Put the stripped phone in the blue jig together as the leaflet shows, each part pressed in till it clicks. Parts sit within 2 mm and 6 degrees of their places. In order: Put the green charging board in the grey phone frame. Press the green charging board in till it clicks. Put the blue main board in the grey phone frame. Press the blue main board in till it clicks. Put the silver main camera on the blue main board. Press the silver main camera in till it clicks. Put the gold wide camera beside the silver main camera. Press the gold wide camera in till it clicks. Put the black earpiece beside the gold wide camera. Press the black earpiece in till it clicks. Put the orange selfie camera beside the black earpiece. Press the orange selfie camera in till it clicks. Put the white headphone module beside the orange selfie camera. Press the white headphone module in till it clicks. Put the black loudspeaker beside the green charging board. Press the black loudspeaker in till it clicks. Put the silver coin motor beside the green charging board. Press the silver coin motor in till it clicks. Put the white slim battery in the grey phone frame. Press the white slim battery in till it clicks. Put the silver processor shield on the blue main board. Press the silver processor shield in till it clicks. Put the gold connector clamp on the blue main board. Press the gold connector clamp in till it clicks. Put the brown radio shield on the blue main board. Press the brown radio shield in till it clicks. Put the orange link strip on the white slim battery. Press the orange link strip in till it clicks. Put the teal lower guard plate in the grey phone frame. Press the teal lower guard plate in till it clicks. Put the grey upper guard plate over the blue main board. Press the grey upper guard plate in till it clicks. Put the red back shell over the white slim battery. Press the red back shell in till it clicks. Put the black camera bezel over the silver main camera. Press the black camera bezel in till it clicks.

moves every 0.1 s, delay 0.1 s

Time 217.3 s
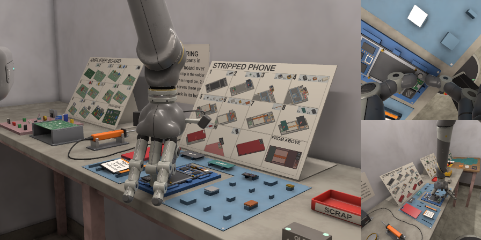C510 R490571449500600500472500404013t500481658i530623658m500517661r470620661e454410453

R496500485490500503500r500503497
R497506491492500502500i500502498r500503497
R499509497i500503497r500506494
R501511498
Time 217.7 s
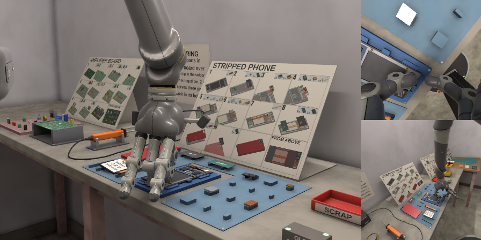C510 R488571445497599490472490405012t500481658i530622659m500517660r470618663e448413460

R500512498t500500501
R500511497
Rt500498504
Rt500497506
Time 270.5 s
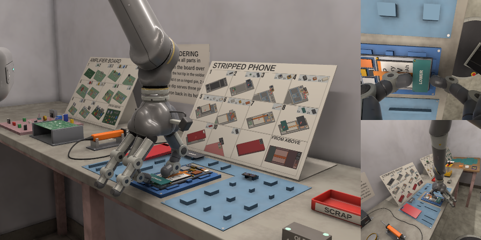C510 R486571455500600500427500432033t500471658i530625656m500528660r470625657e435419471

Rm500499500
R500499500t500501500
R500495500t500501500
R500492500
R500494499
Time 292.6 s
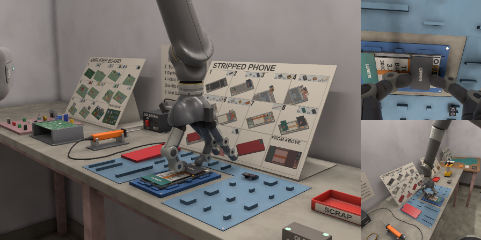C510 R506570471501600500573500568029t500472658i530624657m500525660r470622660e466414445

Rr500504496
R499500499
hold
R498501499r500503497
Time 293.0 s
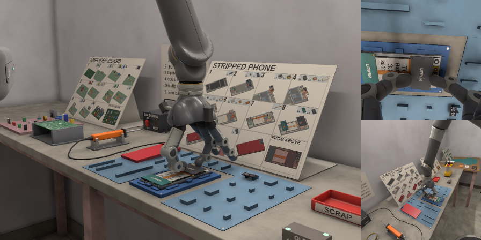C510 R505570471501600500573500568030t500472658i530624657m500526661r470622660e466414445

hold
R499502500m500499499r500503497
hold
hold
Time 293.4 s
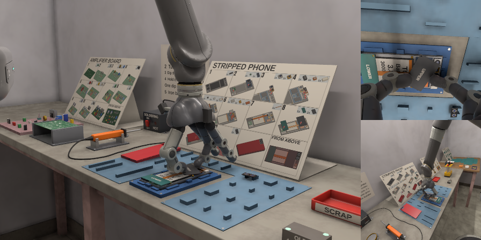C510 R505570471501600500573500568030t500472658i530624657m500526661r470621660e466414445

Rr500503497
Rm500498499
hold
R500500499r500503497
R500499499
R500498500m500498499r500503497
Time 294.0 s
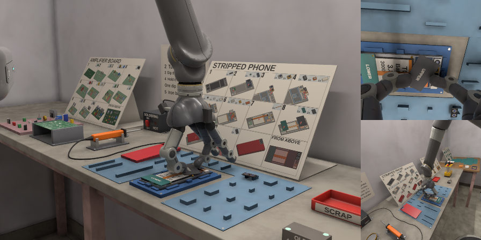C510 R505570471501600499573500568030t500472658i530624657m500526660r470619662e466414445

R499497500r500503497
Rr500503497
Rr500503497
R501499500m500501501
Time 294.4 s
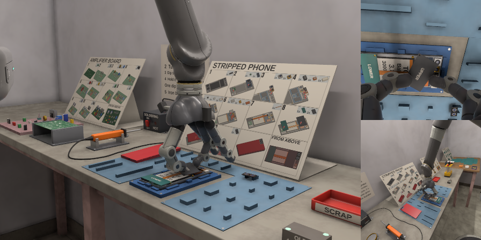C510 R505570471501600500573500568029t500472658i530624657m500524659r470617664e466413445

hold
hold
hold
hold
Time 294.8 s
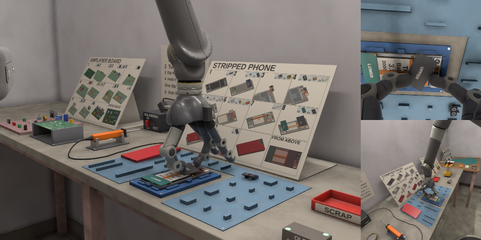C510 R505569471501600500573500568029t500472658i530624657m500525660r470616665e466413445

R500500500500498501500
R501499501500495501500
R502499501500490501500
R502500500499487501500
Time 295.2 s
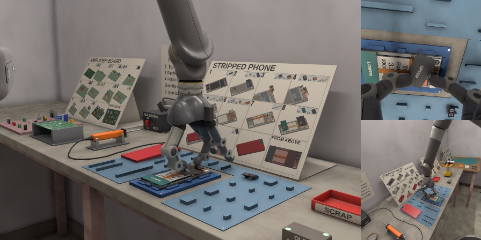C510 R505569471500600500569501572029t500472658i530624657m500525660r470616665e466413444

R502500500499486501500
R502500502500485501500
R501500501500487501500
R501500500499489501500
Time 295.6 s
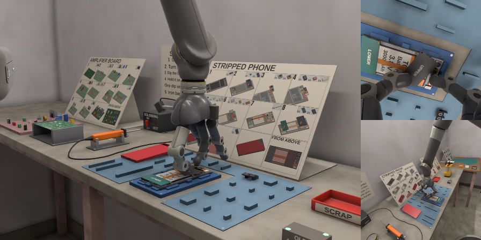C510 R506569471498600499551502586029t500472658i530624657m500525660r470616665e469414442

R501501501499492501500
R501501501500495501500
hold
hold
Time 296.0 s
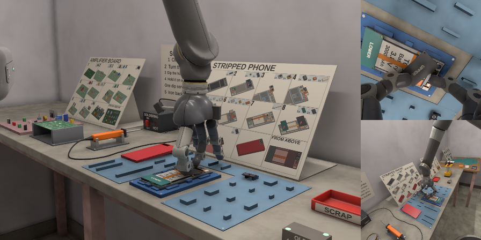C510 R506570472497600498542503591029t500472658i530624657m500525660r470616665e470415441

hold
R500497500
R499494500500502500500t500496500m500504500
R497495501500512499500t500492500m500508500
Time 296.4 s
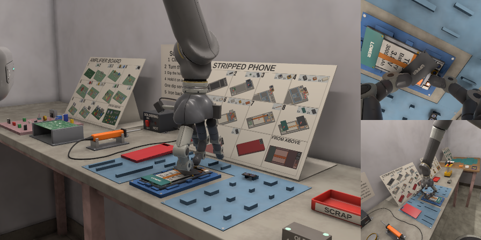C510 R506569472497600498542503591029t500472658i530624657m500525660r470616665e470415441

R496497503500524499500t500493500
R494499505500535498500
R493500506501540498500
R493500506501537498500
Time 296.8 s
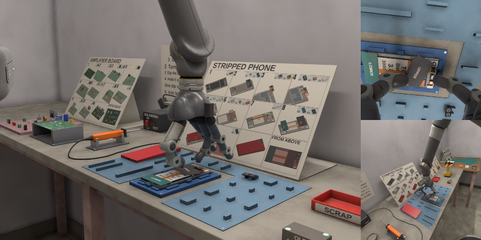C510 R504568473499600499576502565044t500466658i530624657m500533660r470616665e466413445

R495500504501529499500
R497500502500516499500
hold
R500500500500500500500
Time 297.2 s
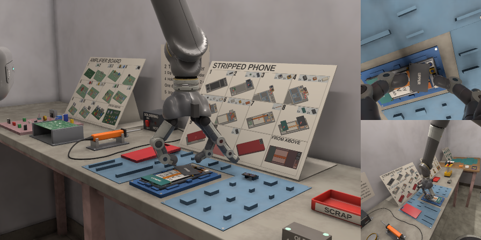C510 R503568475500600500594500534044t500465658i530624657m500533660r470616665e461412449

hold
R500501500t500501500m500499500r500509492
R499505499500499500500t500499501i500498502m500497499r500508493
R499509499t500501500i500501500m500498500r500508493
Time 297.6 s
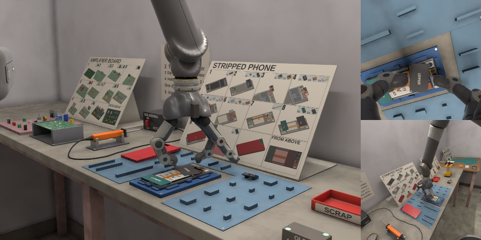C510 R502568475500600500594500534044t500465658i530624657m500533660r470617663e461413450

R500509499500499500500
R500506499r500503497
R499503500r500503497
hold
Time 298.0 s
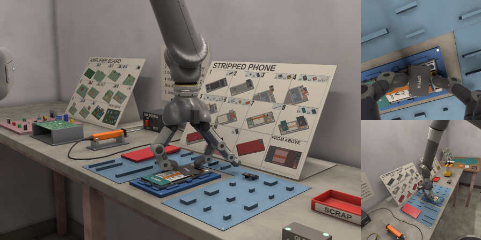C510 R503571475501600500593500535042t500466658i530625656m500531660r470619662e462415450

Rr500503497
Rt500505500m500496501r500506494
Rt500506500
Rm500496501
Rt500500499i500499501m500499500
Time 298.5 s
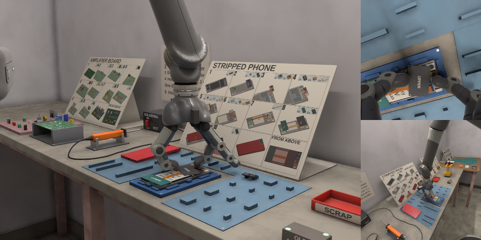C510 R503571475501600500594499535037t500469658i530625657m500529660r470618663e462415450

Rt500500499i500496504m500497499r500503497
Rt500500499i500494505r500501499
R499501499i500494505r500499500
Rt500501500i500496503
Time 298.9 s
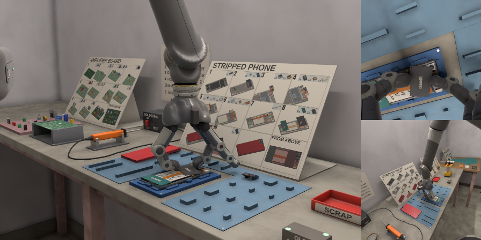C510 R502571475501600500594499535033t500470657i530622660m500527659r470617663e462415450

Rr500501499
Rt500501500i500502499
hold
hold
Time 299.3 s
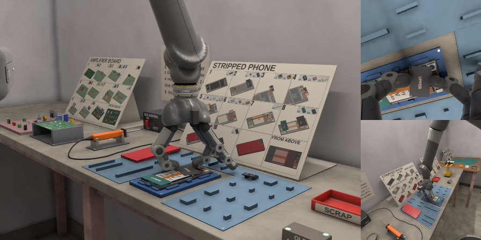C510 R502571475500600500593500535032t500471657i530614666m500527659r470613667e462415450

R500500500
R500499500r500505496
R500498500m500499501
R500497500r500506495
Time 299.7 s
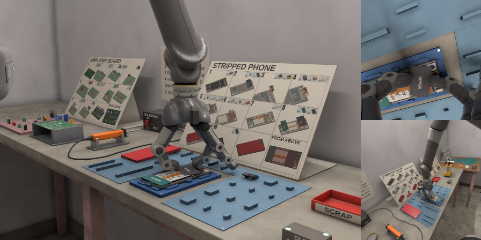C510 R502571475500600500593500535032t500471658i530617664m500526659r470613667e462415450

R500497500i500501499r500506495
R500497500t500501500
Rr500506495
Ri500499500
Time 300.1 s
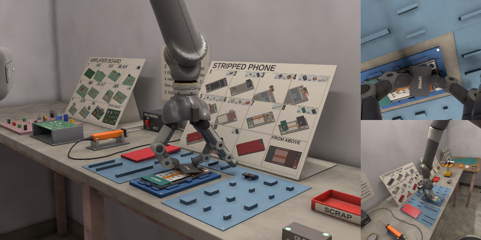C510 R502570475500600500593500536032t500471658i530617663m500526660r470614666e462414450

Ri500499500m500498499
Rr500505496
Ri500501499
R500500500500497500500
R500500499500493500500r500503497
R500500499500489499500i500501500
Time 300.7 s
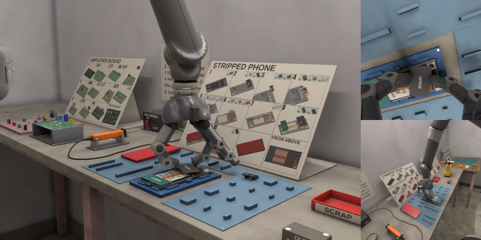C510 R502570475500600500593500536032t500471658i530617663m500526660r470618663e462414450

R500500499500485499500
R500500499500483499500
R500500499499484499500
R500500499499488499500
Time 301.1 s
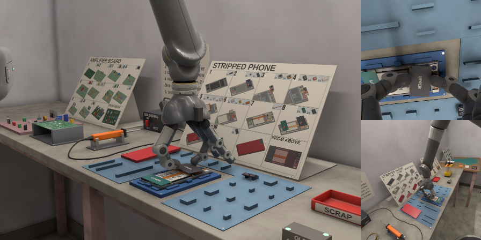C510 R502570474502600500583499556032t500471658i530618663m500526660r470615665e463413448

R500501500500492499500
R500501500500496500500
hold
hold
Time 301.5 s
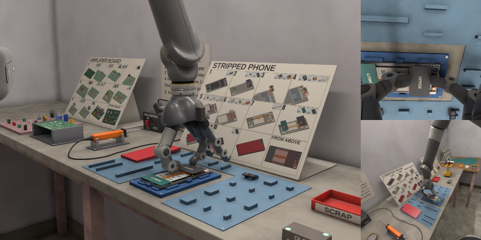C510 R502570474503600499574498567032t500471658i530618663m500526660r470615665e463413448

R500501499
hold
R500501499
R500501500
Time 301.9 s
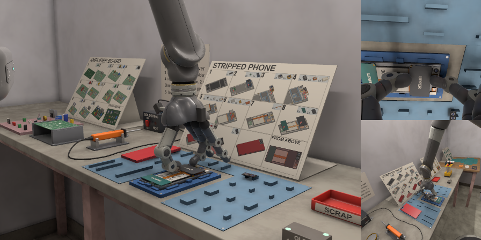C510 R502571474502600499574499567032t500471658i530618663m500526660r470615665e464414448

R500501500
hold
hold
R500501500500499500500
Rm500499500r500504496
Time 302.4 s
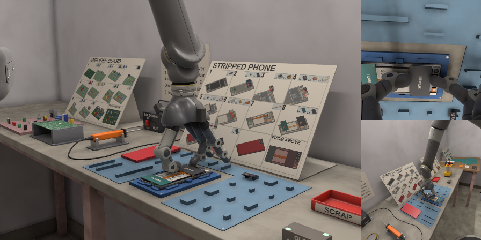C510 R502571474502600499574499567032t500471658i530618663m500526660r470615665e464414448

Rr500502499
Rt500499500m500501500r500501500
Rt500497500m500502500
Rt500496500m500504500
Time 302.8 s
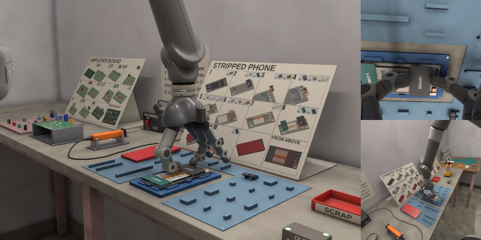C510 R502571474502600499574499568032t500471658i530618663m500526660r470615665e464414448

Rt500495500m500505500
hold
Rm500504500
hold
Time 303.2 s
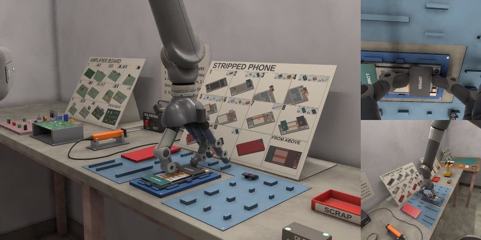C510 R502571474502600499574499568040t500467657i530618663m500530659r470615666e464414448

hold
Rm500502501
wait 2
R500498499m500501501
R500496499
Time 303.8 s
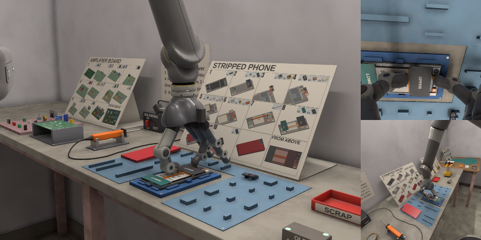C510 R502571474502600499574499568043t500466657i530618663m500532659r470615666e464414448

R500494500i500502498m500499500r500503497
R502493501i500504496m500499500r500507495
R512495506503500498500i500505495r500506495
R522498510506500496500i500505496r500509492
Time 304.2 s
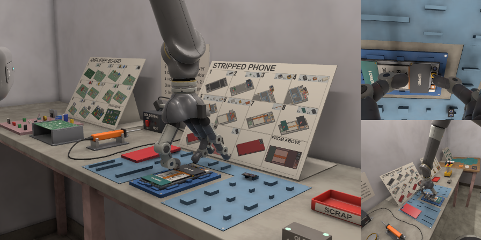C510 R503568474503600500574498568043t500466657i530620661m500532660r470616665e463412447

R520500509505499496500r500505496
R512501505503500497500r500505496
R505504503502500499500i500501500r500505496
R501508501r500504496
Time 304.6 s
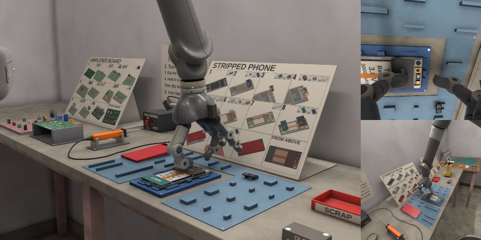C510 R510569478508599506573490567043t500466657i530624657m500532660r470621660e466413445

R500511499r500503497
R500512500t500500501r500503497
Rt500499503r500505496
R501509501
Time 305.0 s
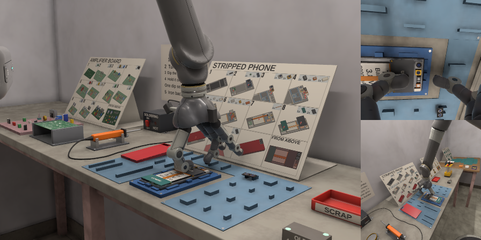C510 R510571478507600506573491568041t500467654i530624658m500532660r470622660e468416445

Rt500498505r500503497
Rt500497506
R501507501t500493508m500504503
R501498501t500486517m500513516
